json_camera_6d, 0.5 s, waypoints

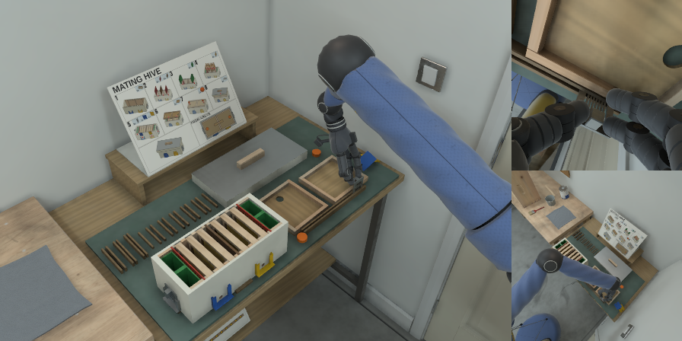R 313 19 1648, 33 86 39, 37 -50 78, 14, tips 0 -19 175, 15 19 177, -15 17 177. Base. Camera 1189, -1 -75 -66
{"arm": {"position": [0.313, 0.019, 1.648], "rotation": [-0.868, 0.113, 0.483, 0.370, -0.501, 0.783], "gripper": 0.014, "thumb": [0.000, -0.019, 0.175], "index": [0.015, 0.019, 0.177], "middle": [-0.015, 0.017, 0.177]}, "base": [0.000, 0.000, 0.000]}

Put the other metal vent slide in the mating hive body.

{"arm": {"position": [0.316, 0.024, 1.648], "rotation": [-0.868, 0.112, 0.483, 0.370, -0.501, 0.782], "gripper": 0.013, "thumb": [0.000, -0.016, 0.177], "index": [0.015, 0.016, 0.179], "middle": [-0.015, 0.015, 0.178]}, "base": [0.000, 0.000, 0.000]}
